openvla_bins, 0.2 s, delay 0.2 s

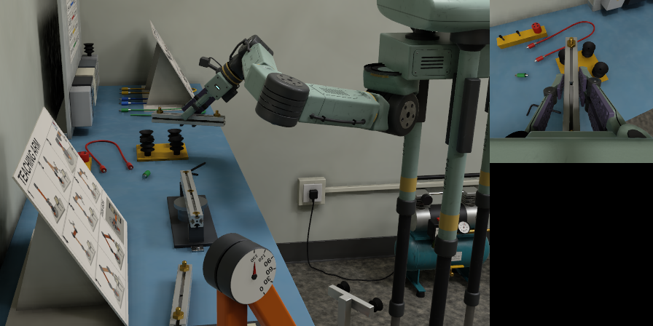R -148 -137 1892, -72 59 37, 22 -31 93, 25. Base. Camera 1452, 1 -95 -32

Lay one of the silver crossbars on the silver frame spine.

128 128 128 128 128 128 27 128 135 128
